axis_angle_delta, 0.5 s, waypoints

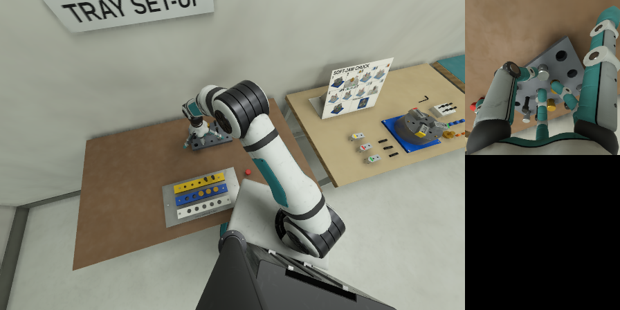R 389 516 81, 0 0 -100, 84 54 0, 34, tips 0 -25 146, 107 -35 134, 15 20 146, -15 20 147, -112 -36 129. Base. Head 18 66. Camera -1 208 875, 39 12 -91, 30 -95 0

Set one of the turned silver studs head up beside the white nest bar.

position: -0.1 0.2 -2.6; gripper: 2.5; thumb: 0.0 0.3 0.0; index: 0.6 -0.2 -0.5; middle: -0.2 -0.4 0.0; ring: 0.3 -0.4 0.0; little: 0.0 0.0 0.0
base: 0.0 0.0 0.0
